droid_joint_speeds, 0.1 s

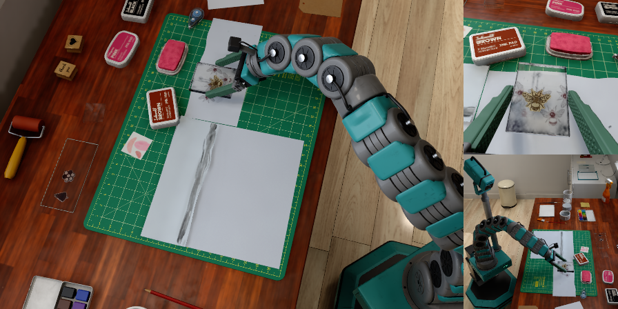R joints 28 5 -25 14 -97 -23 -54, 705 263 793, 50 51 -70, 72 -70 1, 77. Torso joints 213. Camera 121 502 1794, 36 -16 -92, -49 -87 -4

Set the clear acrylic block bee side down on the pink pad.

[0.53, 0.20, -0.19, -0.48, -1.00, 0.08, 1.93, 0.16, -0.001]
